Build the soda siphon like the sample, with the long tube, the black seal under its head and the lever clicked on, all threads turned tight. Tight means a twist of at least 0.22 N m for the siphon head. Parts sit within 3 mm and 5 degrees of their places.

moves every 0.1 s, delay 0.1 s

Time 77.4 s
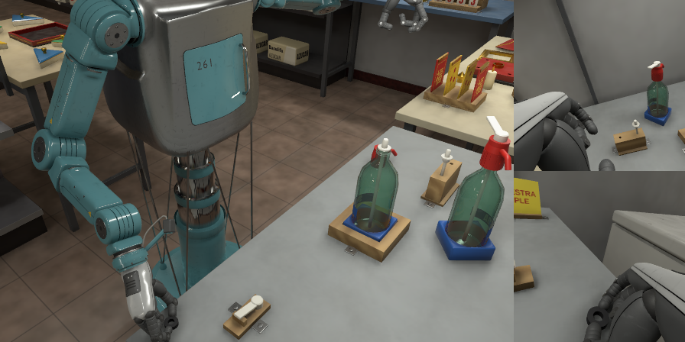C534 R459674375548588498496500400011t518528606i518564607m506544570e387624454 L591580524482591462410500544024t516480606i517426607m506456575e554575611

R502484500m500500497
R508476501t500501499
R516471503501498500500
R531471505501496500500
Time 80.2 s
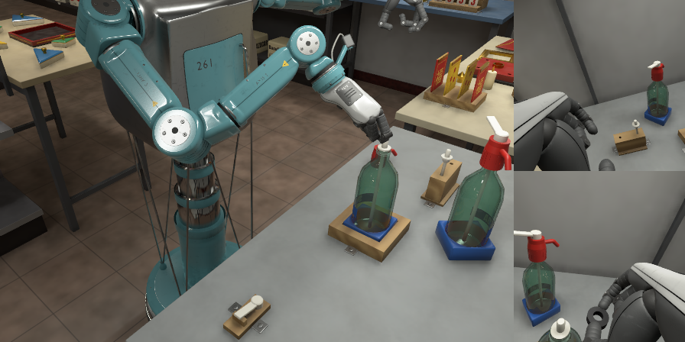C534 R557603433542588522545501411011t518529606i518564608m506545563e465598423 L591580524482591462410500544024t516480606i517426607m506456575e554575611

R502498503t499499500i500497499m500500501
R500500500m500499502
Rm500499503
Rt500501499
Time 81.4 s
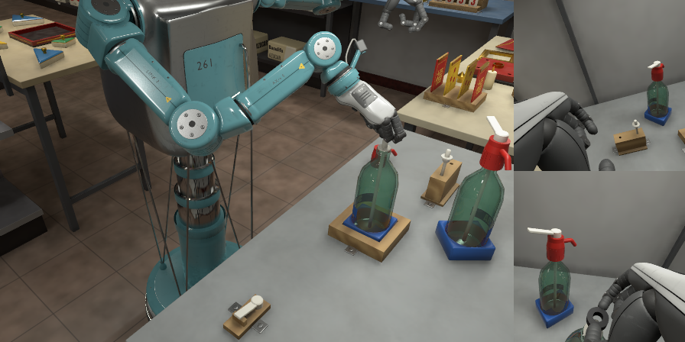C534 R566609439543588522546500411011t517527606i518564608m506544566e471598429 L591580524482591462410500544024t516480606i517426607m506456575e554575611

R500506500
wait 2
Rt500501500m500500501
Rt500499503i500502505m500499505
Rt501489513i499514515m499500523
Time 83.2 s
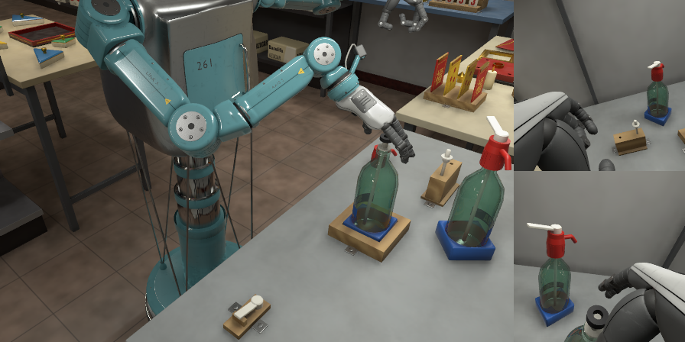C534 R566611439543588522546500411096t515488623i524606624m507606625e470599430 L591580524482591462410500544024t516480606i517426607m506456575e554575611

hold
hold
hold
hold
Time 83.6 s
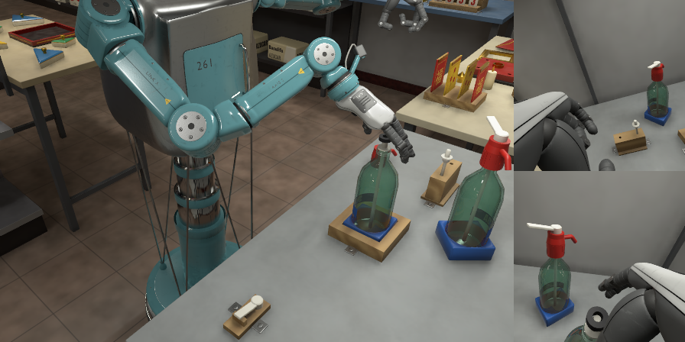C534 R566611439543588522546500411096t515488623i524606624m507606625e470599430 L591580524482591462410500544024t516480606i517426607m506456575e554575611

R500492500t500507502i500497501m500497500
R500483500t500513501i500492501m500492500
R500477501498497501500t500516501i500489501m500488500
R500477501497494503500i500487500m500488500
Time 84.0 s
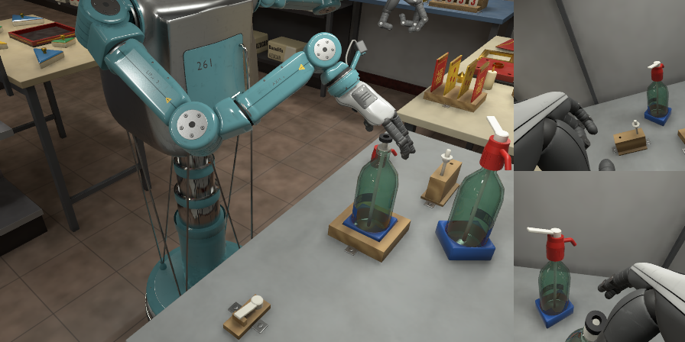C534 R566607439543588522546500411095t516493624i524603625m506603625e471598430 L591580524482591462410500544024t516480606i517426607m506456575e554575611

R501484500495491504500t499510500i500489500m500488500e506483493
R501494500493489506500t499512500i500488500m500488500
R500500500493487507500t500514500i500488500m500488500
R500501500493486507500t500512500i500488500m500488500
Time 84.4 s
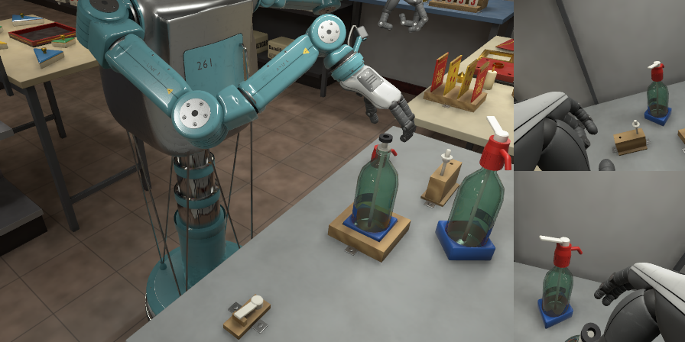C534 R566601439535591520556497417064t515508625i524587625m506588625e473591427 L591580524482591462410500544024t516480606i517426607m506456575e554575611

R501501500493487506500t500510500i500488500m500488500
R501501501493487506500t500509500i500488500m500488500
R501501501492487507500t500509500i500488500m500488500
R500501501492487507500t500510500i500487500m500488500
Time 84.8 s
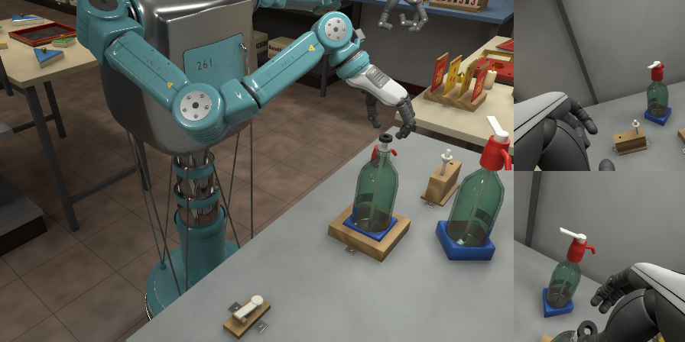C534 R566602439522596516572495430036t515522625i524572626m506573625e474588426 L591580524482591462410500544024t516480606i517426607m506456575e554575611

R500501501493487506500t500510500i500488500m500487500
R500501501493486506500t500510500i500494500m500494500
R501500500493486507500t500504500i500496500m500495500
R501501501493487507500t500500499m500499499
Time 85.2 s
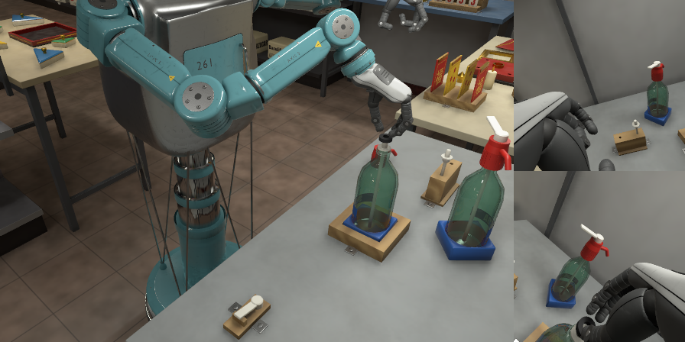C534 R565602439510599508584496446011t515533625i524559626m506559626e476584425 L591580524482591462410500544024t516480606i517426607m506456575e554575611

R500501501494489505500t500503499i500496499m500496499
R500501501495492504500t500502500i500499500m500499500
R500500501497495502500t500504499i500498499m500498499
R500500501499498501500
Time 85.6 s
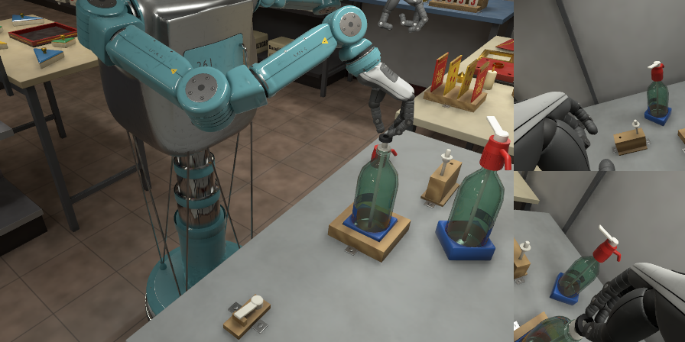C534 R565603439501600500592499461005t515536624i524556625m506557625e477580425 L591580524482591462410500544024t516480606i517426607m506456575e554575611

Rt500500501i500501500m500501500
Rt500499501m500501501
hold
R500501500
R500502500
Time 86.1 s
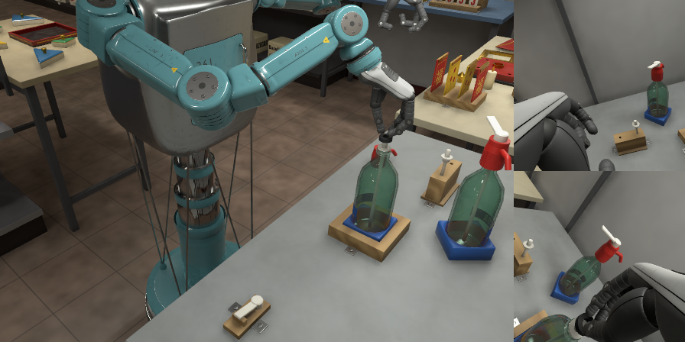C534 R565603439500600500593500462005t515537625i524557625m506557625e478580426 L591580524482591462410500544024t516480606i517426607m506456575e554575611

R500504500501501500500
R500505500
R500506500
R500506500
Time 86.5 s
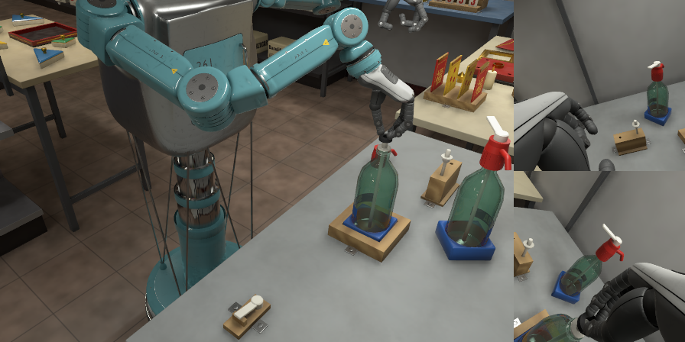C534 R565604439500600500592500462005t515537625i524557625m506557625e477581426 L591580524482591462410500544024t516480606i517426607m506456575e554575611

R500508500
R500510500
R500511500
R499512500
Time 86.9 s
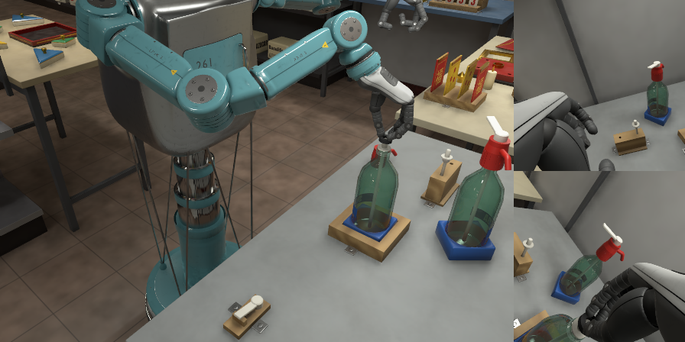C534 R565605439501600500592499462004t515537624i524556625m506556625e477582426 L591579524482591462410500544024t516480606i517426607m506456575e554575611

R499514500
R499515500m500501501
R499515500
R500515500
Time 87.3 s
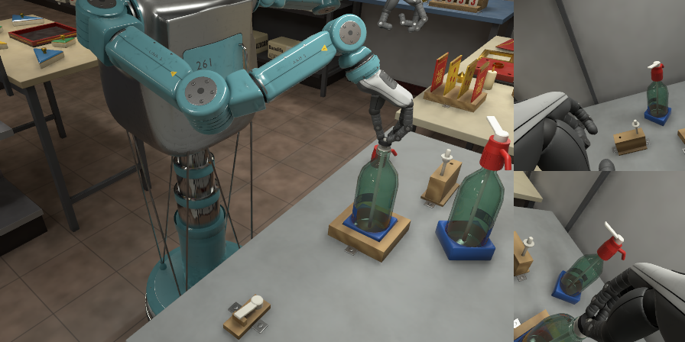C534 R565607439501600500592499462004t515537624i524556625m506556625e477583426 L591580524482591462410500544024t516480606i517426607m506456575e554575611

R500515500
R499515500i501501501
R500517500t501500500
R500519500
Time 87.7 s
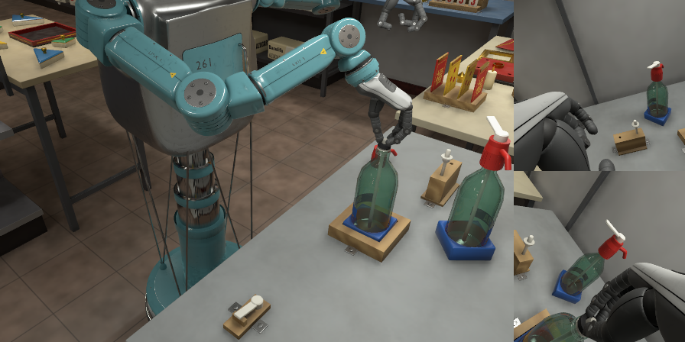C534 R565608439502600500592498462004t515536624i523556625m506556625e476583426 L590579524482591462410500544024t516480606i517426607m506456575e554575611

R499520500
R499522500i501504501m501503502
R502501499500500500500t502502499
R502501499t502503499i501505501
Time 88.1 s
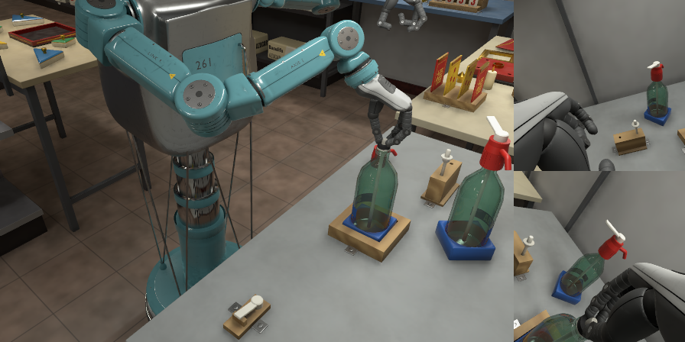C534 R565609439503600500592497462005t514535625i523554625m506555624e476584426 L590579525482591462410500544024t516480606i517426607m506456575e554575611

Ri501504501m500503502
Rt501504499i499500500
Rt502505499i499498500
Rt502505499
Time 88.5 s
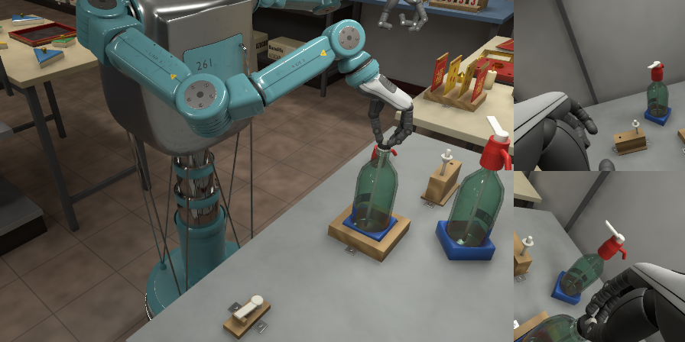C534 R566608439503600500592497462009t515534624i524559626m507557626e476584426 L591579524482591462410500544024t516480606i517426607m506456575e554575611

Rt502506499m500502500
hold
Rt502506499
Rt502506499
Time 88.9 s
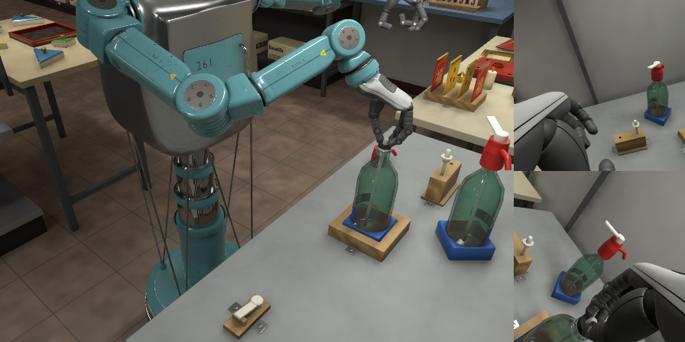C534 R566608439503600500592497462007t515535625i523557626m506558626e476584426 L591579524482591462410500544024t516480606i517426607m506456575e554575611

hold
Rm500500501
Ri500500499m500499500
Rt502506498
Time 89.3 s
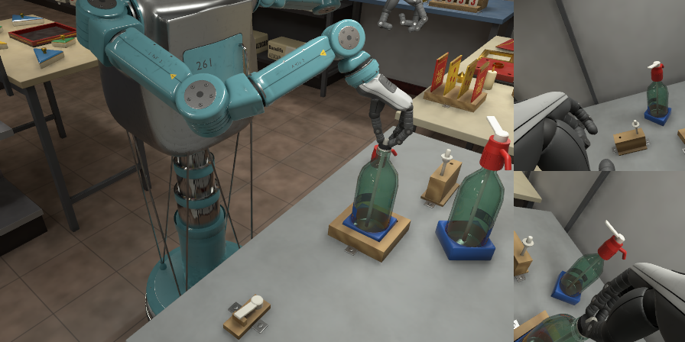C534 R566608439503600500592497462007t515536625i524557626m506558626e476584426 L591579524482591462410500544024t516480606i517426607m506456575e554575611

hold
Rm500499500 Lt500500501i500499502
Lt501504508i500493510m499500510
Rt501507499m500498500 Lt503514515i501481517m499493529
Rt501507498 Lt500523516i505471514m499465546
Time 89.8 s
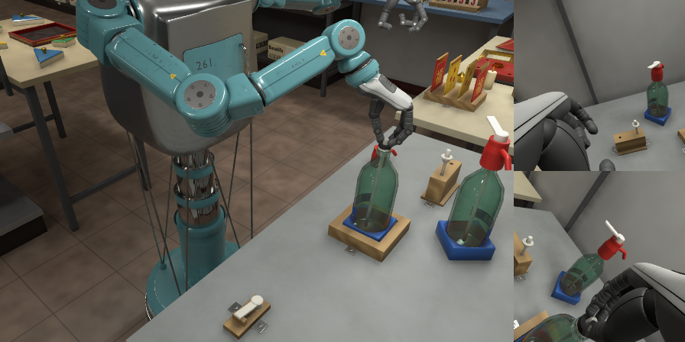C534 R566608439503600500592497462007t515536625i524557625m506558626e476584426 L591579524482591462410500544025t516481608i516424611m506457576e554575611

Lt497526509i505476506m501445540
Rm500498499 Lt499519503i505490501m501450522
Rt501508498 Lt500509500i504498500m501470505
Lt500503500i503499500m500484500
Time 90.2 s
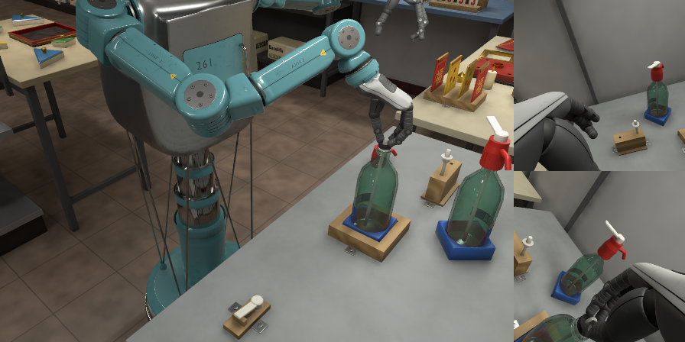C534 R566608439503600500592497462006t515536625i524557625m506558626e476584426 L591579524482591462410500544091t516508624i521395624m506410626e554575611

Rm500498499 Lt499502500
hold
Rm500497499
hold
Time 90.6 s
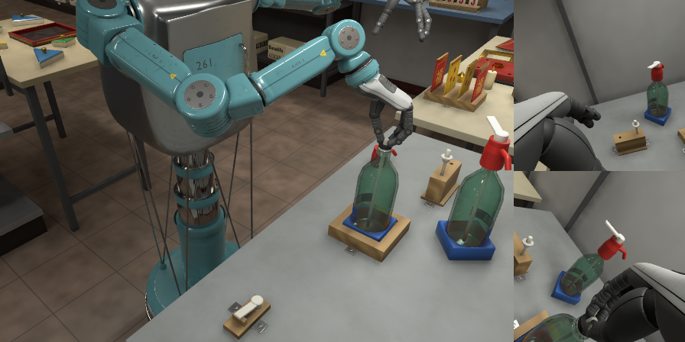C534 R566608439503600500592497462006t515537625i524557625m506558625e476584426 L591579524482591462410500544096t516512623i524394624m506394626e554575611

Rt501502498i500505501m500503500 L501504500500501500500t499493502i500505501m500505500
R501500500t501495498i500511500m500510499 L501512499501504499500t499488502i500511501m500510500
R501499500t501487498i500515500m500518499 L501522498503507497500t499486502i500512501m500511500
Rt501484499i500513500m500517500 L501534498505511495500t500489501i500512500m500511500
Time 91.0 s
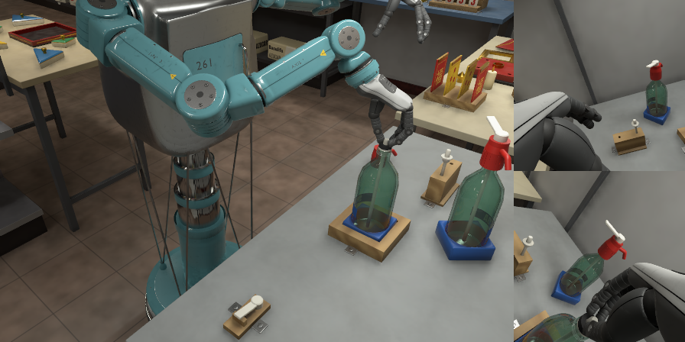C534 R566608439503600500592497462010t515536624i524561625m507560625e476584426 L591581524481591463411501546094t515508624i524400626m506398626e554576611

R500496500t500486500m500509501 L500542497506514494500t500494500i500511500m500511500
R500488501t499493501i500503500m500502501 L499547497506516493500i500504500m500510500
R495484497501502499500 L500549497506517493500t500499498i500504500m500505500
R486488488503507497500t499500501m500499500 L500550497506517493500t500497499i500499500m501500500
